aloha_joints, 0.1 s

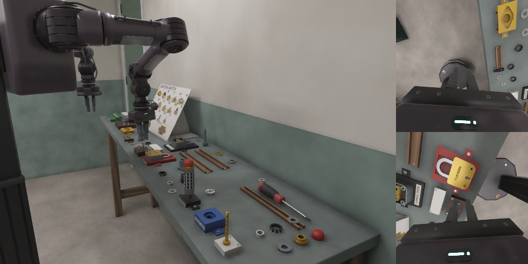R joints 90 21 -113 103 -67 -5 75, 405 -53 92, 0 0 -100, -99 -11 0, 18. L joints 97 80 -106 117 -81 -3 -4, 381 362 170, 0 0 -100, 77 -64 0, 18. Torso joints 847. Base. Camera -245 -999 411, 70 67 -26, 69 -72 -1
[1.691, 1.398, -1.853, 2.041, -1.410, -0.060, -0.062, 0.17, 1.567, 0.359, -1.978, 1.793, -1.172, -0.094, 1.311, 0.16, 0.847, 0.000, 0.000, 0.000]

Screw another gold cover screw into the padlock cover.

[1.696, 1.397, -1.865, 2.040, -1.403, -0.062, -0.063, 0.17, 1.607, 0.319, -2.028, 1.784, -1.128, -0.062, 0.911, 0.16, 0.850, 0.000, 0.000, 0.000]
